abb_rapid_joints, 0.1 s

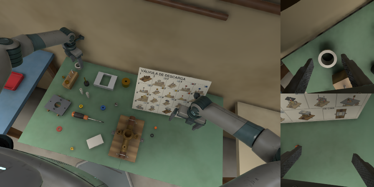R joints 86 53 -119 107 77 -60 58, 534 -337 149, 0 0 -100, 0 -100 0, 128. L joints 65 38 -93 48 87 -63 -4, 698 446 51, 0 0 -100, -28 -96 0, 70. Torso joints 926. Base. Camera 165 -131 1037, 45 8 -89, 36 -93 10
T_ROB_R: MoveAbsJ [86.0,52.9,-119.2,106.7,76.8,-59.9,58.0], vmax, fine, tool0;
T_ROB_R: g_MoveTo 128.0;
T_ROB_L: MoveAbsJ [64.9,37.7,-93.1,48.5,86.8,-62.9,-3.9], vmax, fine, tool0;
T_ROB_L: g_MoveTo 70.5;
Set_torso [925.8];
Set_base [0.0,0.0,0.0];

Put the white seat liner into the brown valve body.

T_ROB_L: MoveAbsJ [63.5,36.4,-92.6,45.9,86.9,-61.8,-5.2], vmax, fine, tool0;
Set_base [0.1,0.1,0.0];
